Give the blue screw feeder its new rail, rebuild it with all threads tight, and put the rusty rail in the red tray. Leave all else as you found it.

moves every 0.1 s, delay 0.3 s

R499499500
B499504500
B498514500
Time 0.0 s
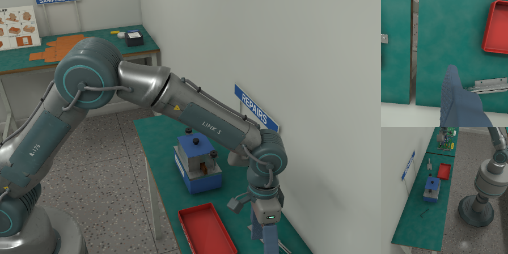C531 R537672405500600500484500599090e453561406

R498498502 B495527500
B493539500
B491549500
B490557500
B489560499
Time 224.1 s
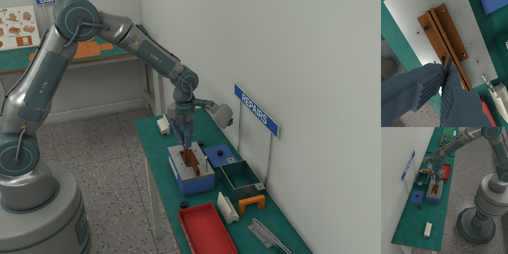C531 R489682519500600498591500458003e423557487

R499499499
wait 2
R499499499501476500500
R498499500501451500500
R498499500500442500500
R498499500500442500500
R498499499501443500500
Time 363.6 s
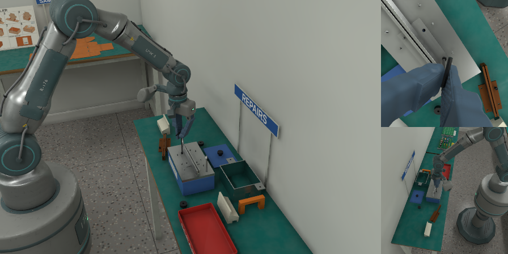C531 R483682532501600501406501535002e420557492

R500498499500442500500
R500498499500441500500
R500499499500443499500
R500499499500455499500
R499499500500469499500
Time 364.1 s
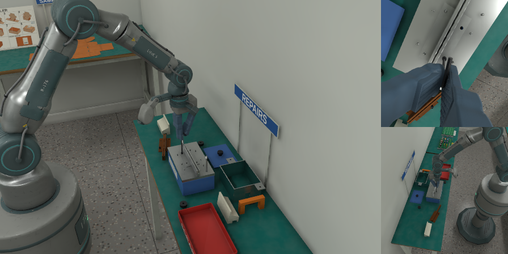C531 R484682532499600501428500431002e421558492

R500499500500484500500
R500499499500495500500
hold
hold
hold
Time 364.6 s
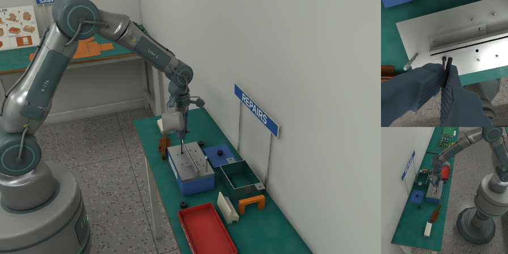C531 R484682533499600500482500402002e421558493

R498498499
R498498499501499500500
R499499499
hold
R499500499
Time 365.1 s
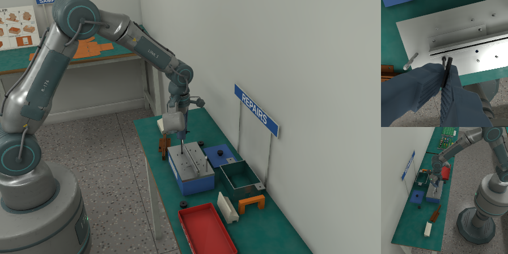C531 R484682533499600501482501402002e421558492

R499500499
R499500499
R499501499
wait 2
R499499499
R499497499
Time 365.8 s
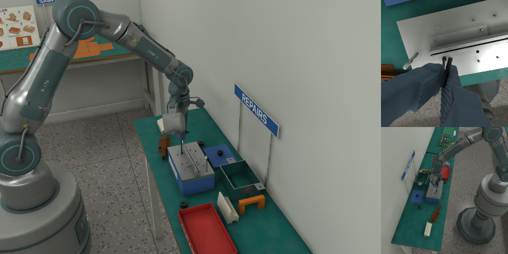C531 R484682533499600501482501402002e421558492

hold
hold
R500499498
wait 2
R499500499
hold
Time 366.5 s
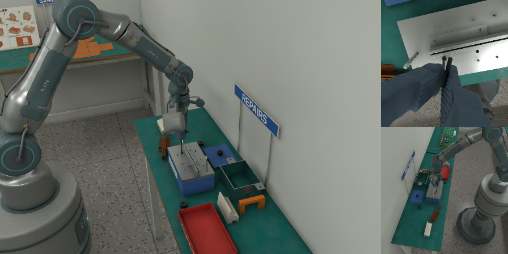C531 R484682532499600501482501402002e421558492

R499501499
hold
hold
hold
R499499499500525500500
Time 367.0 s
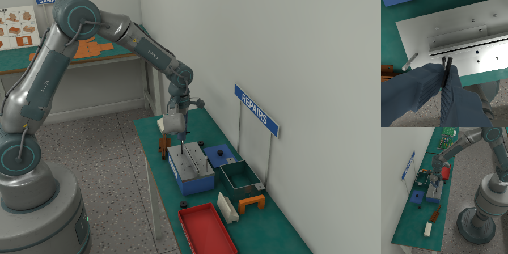C531 R484683532499600501482501402002e421558492

R498499499500549500500
R498499499500557500500
R498499499500558500500
R498499499501559501500
R498499499501558501500
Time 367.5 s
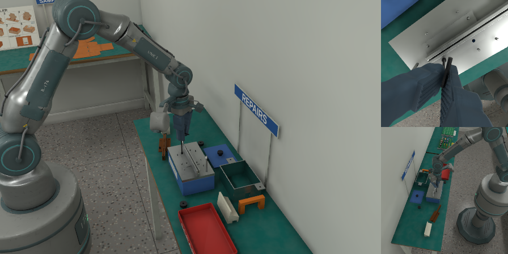C531 R484683532500600501431501428003e421558492

R498499499501558500500
R498499499501558500500
R499499500501558500500
R499499500501558500500
R499499500500558500500
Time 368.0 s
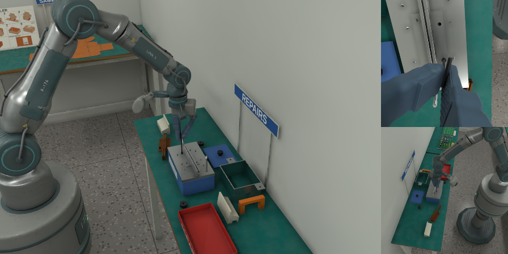C531 R483683532501600501405501530002e420558492

R499499500501558500500
R499499500501558500500
R499499500500558500500
R500499500500558500500
R500499499500558499500
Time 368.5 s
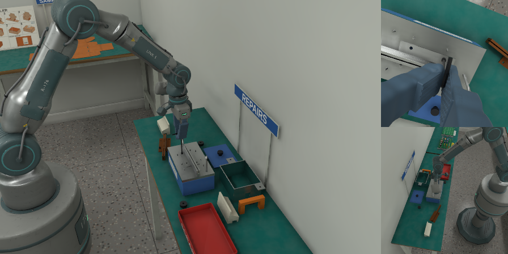C531 R483683533501600500484500599002e420558493

R500499499500558499500
R500499499500558500500
R500499499500558500500
R500499499499558500500
R500499499499558500500
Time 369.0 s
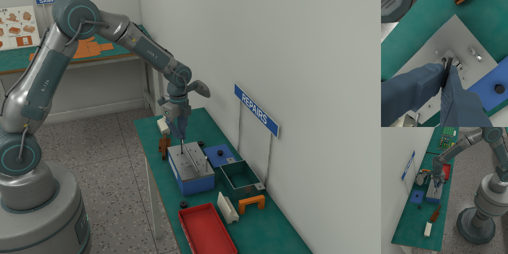C531 R484683533500600500581500558002e421558493

R500499499499558500500
R500499498500558500500
R499499498500554500500
R499499499500534500500
R499499499
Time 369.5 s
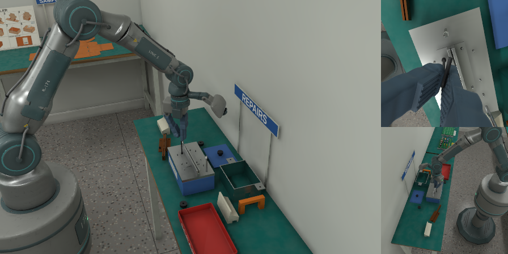C531 R484683533499600500588501453002e422559493

hold
hold
R499497499500497500500
R499495499500494500500
R499494499500488501500
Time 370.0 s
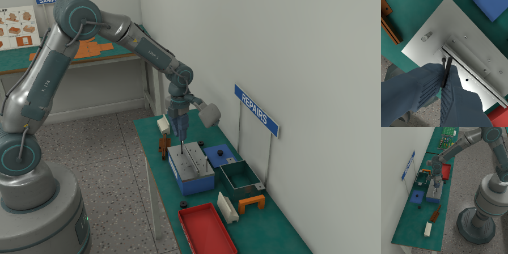C531 R484683533499600500571501429002e422559493

R499495499500481500500
R499498499500465500500
R498499500501449500500
R498499500501443500500
R498498499501442499500
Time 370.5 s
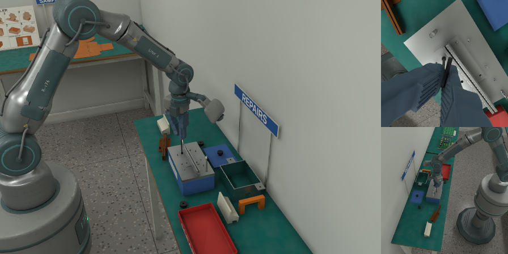C531 R484682533499600499591501458002e421558493

R498498499501442499500
R498498499501442500500
R499499498500442500500
R499499498500442500500
R498498498501441500500
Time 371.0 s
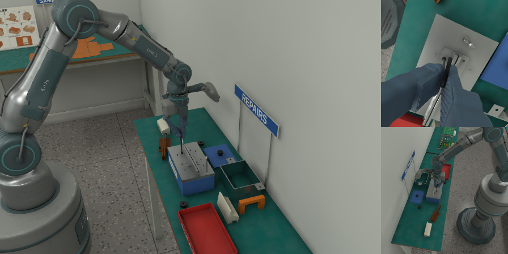C531 R483682533500600499579500562002e420558493

R498498498501441501500
R499499497500442500500
R499499498500442500500
R499499498500441500500
R500499498500441500500
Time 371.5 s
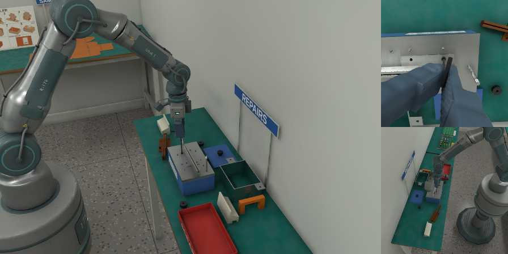C531 R483682533501600500479500598002e420557492

R500499498500442500500
R500498498500442500500
R500498498500441500500
R500499498500441500500
R500499499500441500500
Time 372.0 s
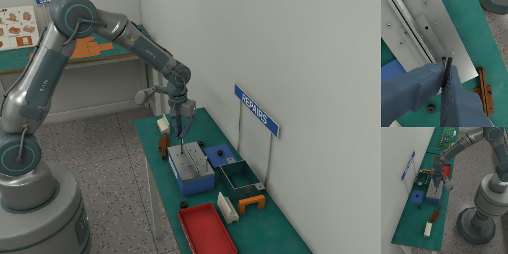C531 R483682532501600502403500524002e420557492

R500499499500441499500
R500498499500442499500
R500498500500444499500
R500499500500455499500
R500500499500469499500
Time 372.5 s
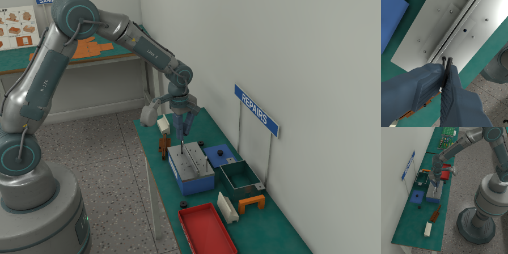C531 R484682532499600502436501423002e421558492

R499499499500484500500
R499498499500495500500
hold
hold
hold
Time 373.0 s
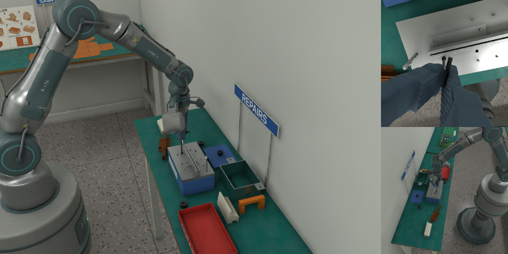C531 R484682532499600501481500402002e421558492

R499499499500499500500
R499500499
hold
R500500499
R499501499
R499501499
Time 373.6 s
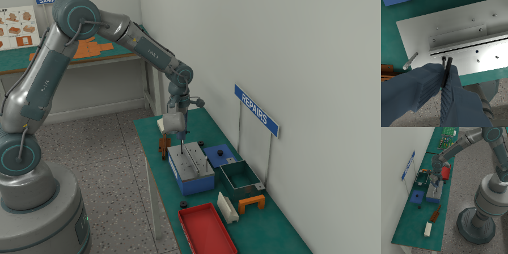C531 R484682532499600501482500402002e421558493

hold
hold
hold
R499499498501524500500
R498500498501549500500
R498499498500558500500
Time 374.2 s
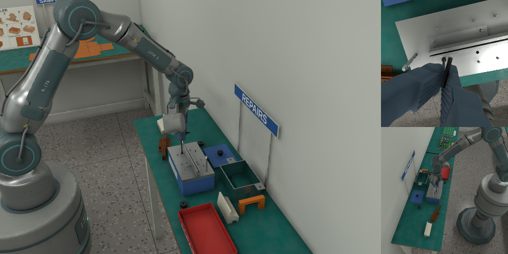C531 R484683532499600500482500402002e421558493

R498499499500558501500
R498499499500558501500
R498499499501558501500
R498499499501558500500
R498499500501558500500
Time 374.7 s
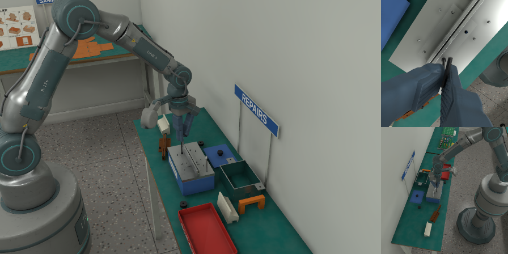C531 R484683532500600501411501454002e421558492

R499499500500558500500
R499499500500558500500
R499499500501558500500
R499499500501558500500
R499499500501558500500
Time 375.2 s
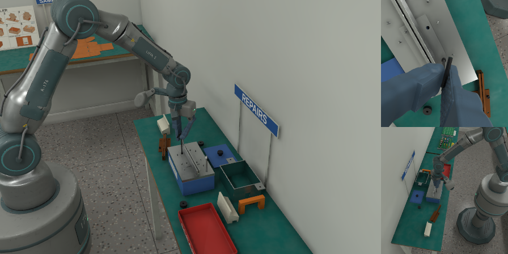C531 R483683533501600500419501559003e420558493

R499499500500558499500
R499499499500559499500
R500499499500558500500
R500499499500558500500
R500500499499558500500
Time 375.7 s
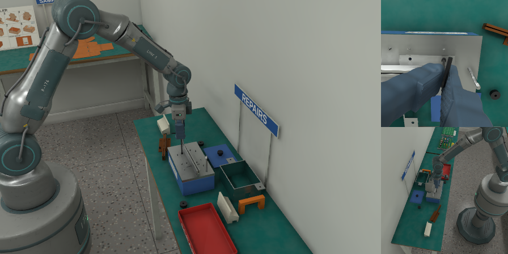C531 R483683533501600499517500599002e421558493

R500500499499558500500
R500499499499558500500
R500499499500558500500
R500499498499558500500
R500499498499558500500
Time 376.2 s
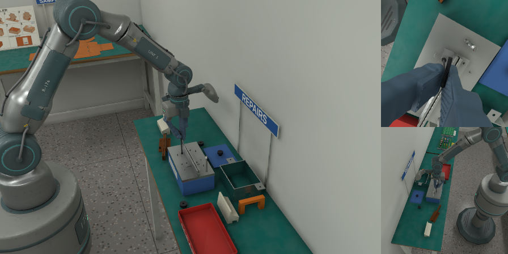C531 R484683533499600499596501528003e422559494

R499499498499554500500
R499499498500534500500
hold
hold
hold
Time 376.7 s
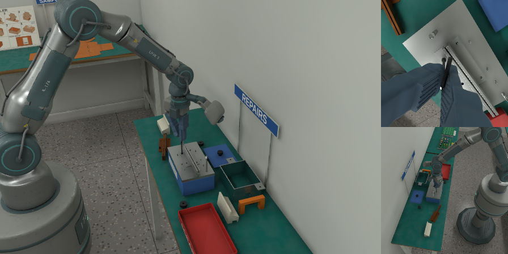C531 R484683533499600500573501432003e422559493

R499497499499497500500
R499495499500494500500
R499494499500488500500
R499496499500480500500
R499498500500464500500
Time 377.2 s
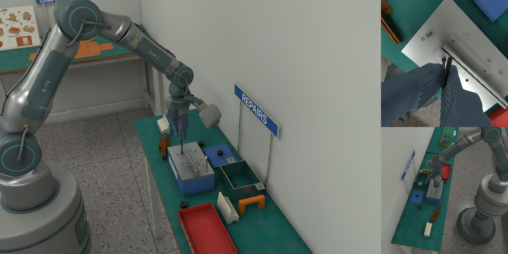C531 R484683533499600500573500431003e421559493

R498498500500450500500
R498498500501444500500
R498498499501442500500
R498499498501442500500
R498499499501442500500
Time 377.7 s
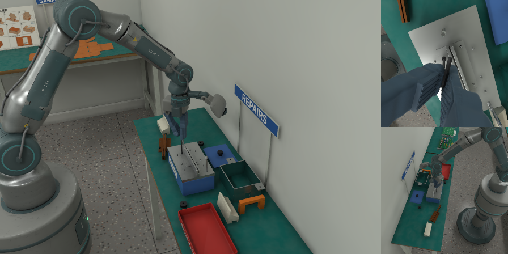C531 R484682533499600499599501489003e421558493

R498498499501441500500
R499498498501441500500
R499499498501442500500
R499499498500442500500
R498499497500442500500
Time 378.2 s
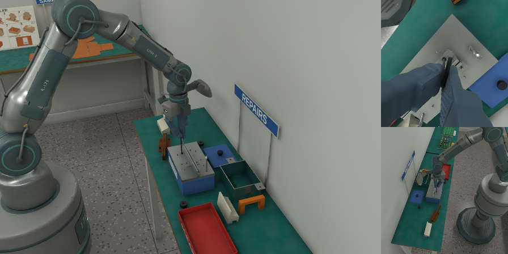C531 R483682533501600499553500585003e420558493

R498499497500441500500
R499498498500441500500
R500498498500442500500
R500499498500442501500
R500499498500441500500
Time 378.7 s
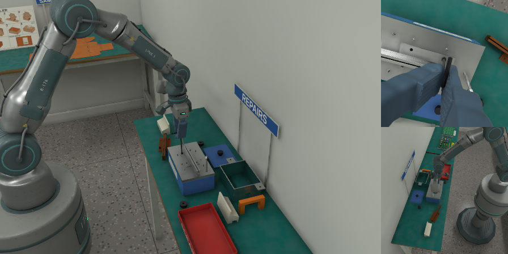C531 R483682533502600501448500585003e419557492

R501499499500441500500
R500498499500441500500
R500499499500441500500
R500499498500442499500
R500498499500442499500
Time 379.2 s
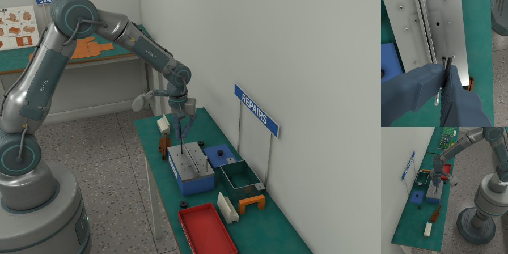C531 R484682532500600502400500490003e420558492

R500498500500443499500
R500499500500455500500
R500499499500469500500
R499499499500484499500
hold
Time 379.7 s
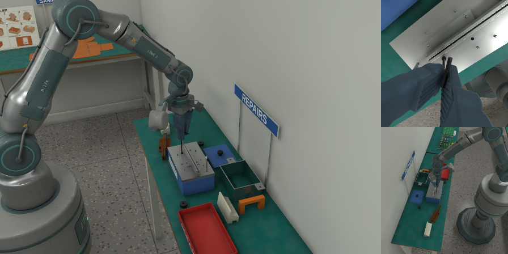C531 R484682532499600501462501408003e421558492

hold
R500498499501500500500
hold
R499499499500499500500
R499499499
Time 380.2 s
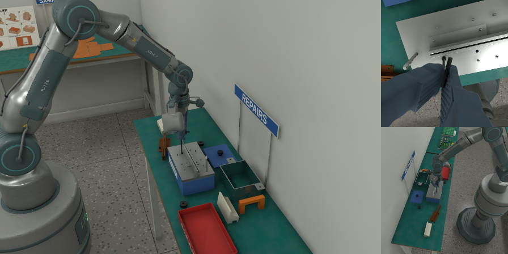C531 R484682533499600501481501402003e421558492

hold
hold
R499500498
hold
R499500499
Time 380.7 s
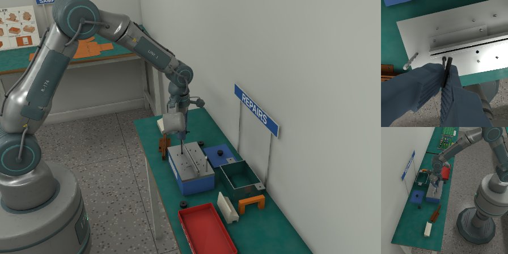C531 R484682533499600501482501402003e421558492

R499500499
R499501499
hold
hold
hold
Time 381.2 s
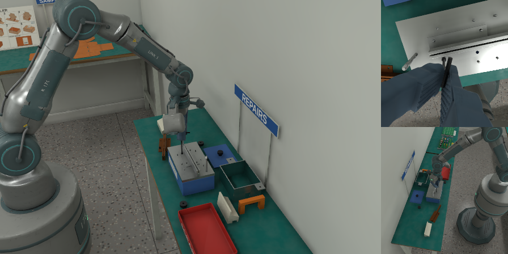C531 R484683532499600501482501402003e421558493

R499499499500525500500
R498499498500549500500
R498499498500558500500
R498499499500558501500
R498499499500557501500
R498499499500557501500
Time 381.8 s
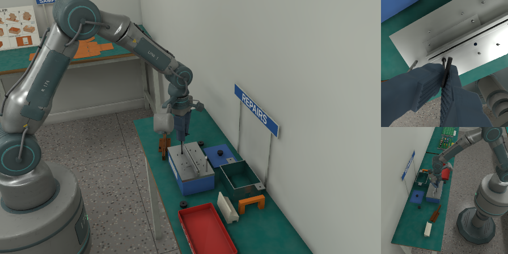C531 R484683532500600501439501421002e421558492

R498499499501558501500
R498499499501558500500
R498499499500558500500
R498499500500558500500
R499499500500558500500
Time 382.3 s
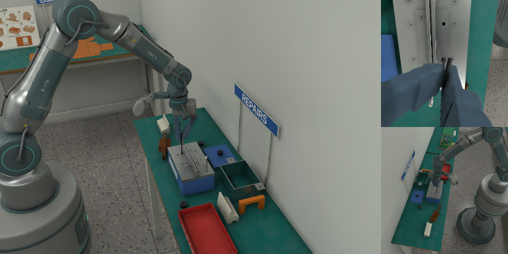C531 R483683532500600501402500519002e421558493

R499499500500558500500
R499499500500558500500
R499499499500558500500
R499499499500558500500
R500499499500559500500
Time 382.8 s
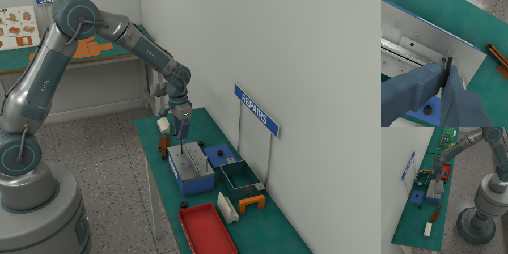C531 R483684533500600500473501596003e421558493

R500499499499559500500
R500499499499558500500
R500499499499558499500
R500499499499558500500
R500500499499558500500
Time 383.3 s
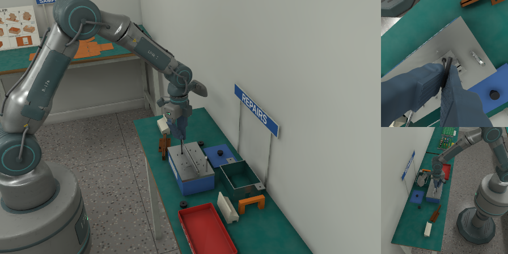C531 R483684533499600499574501567003e421559494

R500500498499558500500
R499500498499558500500
R499500498499554500500
R499500498499533501500
R499500499499511501500
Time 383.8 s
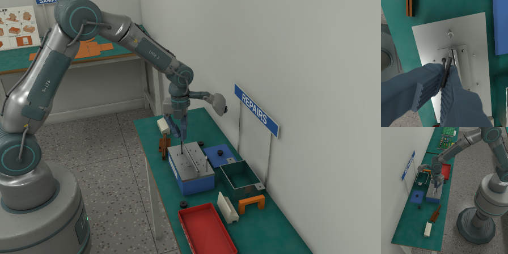C531 R484684533499600500588501453003e422559493

hold
hold
R498498499500498500500
R498496499500497500500
R498495499500497500500
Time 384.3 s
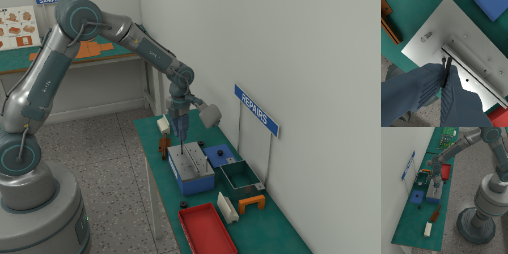C531 R484684533498600500570501429003e422559493

R498492499500496500500
R498481500500491500500
R498471502500485500500
R495477505500476500500
R494491506500467500500
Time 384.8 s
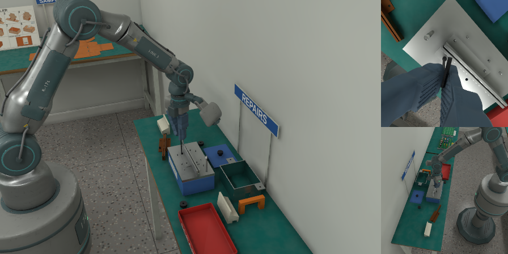C531 R484681533499600499575501434003e420557492

R494499507501463500500
R494501507501463500500
R493502507501463500500
R493503507501463500500
R493503507501463500500
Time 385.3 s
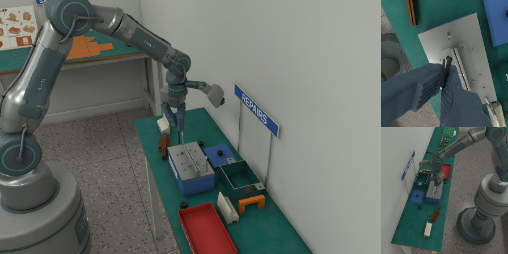C531 R481674537499600499599501483003e417556493

R493503507501463500500
R493503506500463500500
R493503506500463500500
R493502507501463500500
R493502507501463501500
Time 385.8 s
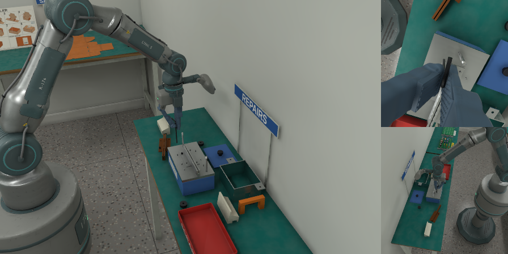C531 R478677541500600499585500552003e416556495

R493503507500463501500
R493503507500463500500
R493503507501463500500
R493502507501463500500
R493503506500463500500
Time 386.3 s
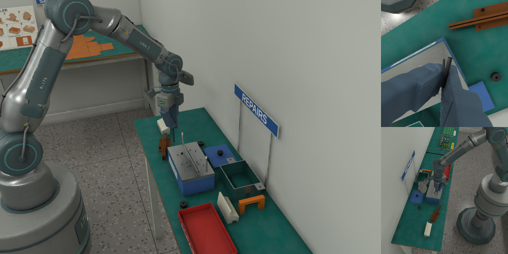C531 R475679546500600499531501595003e415557498

R493503507500463500500
R493503507500463501500
R493502507500462501500
R494502507501462500500
R493502507501463500500
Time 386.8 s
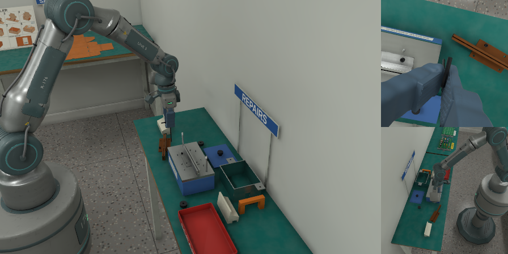C531 R471681550501600500461501592003e415558501

R493503507500463500500
R493503507500463500500
R493503507500463500500
R493503507500463500500
R493503507500463500500
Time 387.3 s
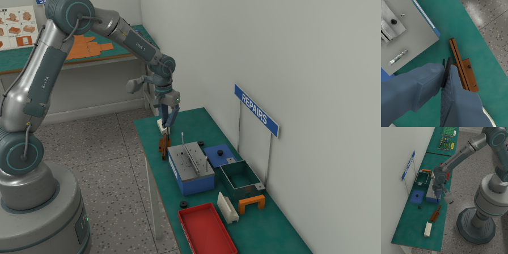C531 R468683555501600501410501543003e414559503

R493502507500463500500
R493502507501463500500
R493502507501462500500
R493503506500462500500
R493503507500463500500
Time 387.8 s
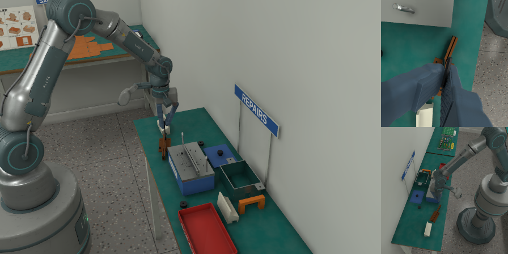C531 R465686559500600501403501474003e414560506

R493503507500463500500
R493502506500463500500
R493503506500463500500
R493503507500463500500
R493504507501462500500
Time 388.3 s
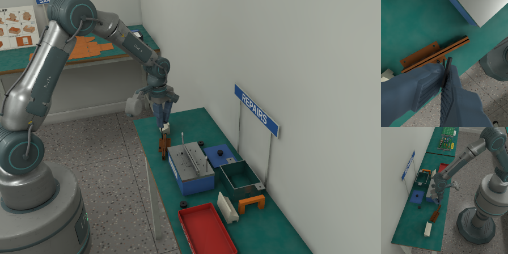C531 R461688563499600501444500417003e413562509

R493507507501463500500
R494516505501469500500
R495522504500477499500
R497516502500487499500
hold
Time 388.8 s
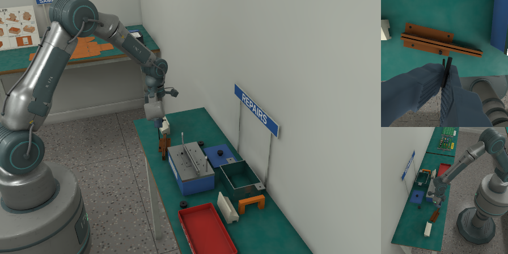C531 R458692568498600500511501401003e414565513

hold
hold
R502501499500502500500
R504505500501504500500
R503506500
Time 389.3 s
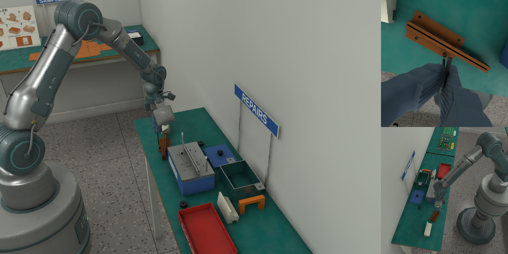C531 R457698569499600500527500404003e415567515

R500504499500501500500
R499501499
hold
hold
R499499498
